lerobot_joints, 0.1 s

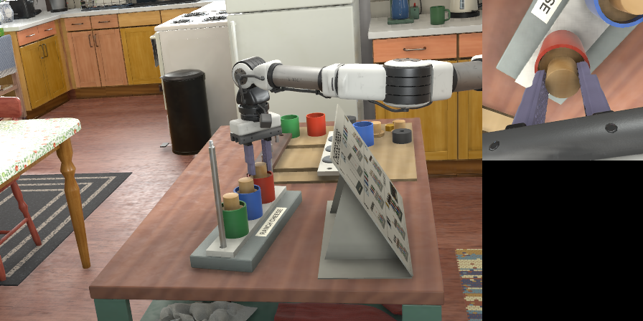R joints -48 96 90 77 85 91 21, 839 104 981, 0 0 -100, 76 66 1, 32. Torso joints 678. Base. Camera 530 1575 1501, 22 -92 -31, -98 -20 -10
{"j1.pos": -48.2, "j2.pos": 95.9, "j3.pos": 90.5, "j4.pos": 76.7, "j5.pos": 84.5, "j6.pos": 90.8, "j7.pos": 20.6, "grip.pos": 29, "t1.pos": 678.3, "forward.pos": 0.0, "left.pos": 0.0, "turn_left.pos": 0.0}

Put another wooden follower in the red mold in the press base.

{"j1.pos": -48.2, "j2.pos": 95.6, "j3.pos": 90.7, "j4.pos": 76.8, "j5.pos": 84.7, "j6.pos": 90.6, "j7.pos": 20.5, "grip.pos": 27, "t1.pos": 678.3, "forward.pos": 0.0, "left.pos": 0.0, "turn_left.pos": 0.0}
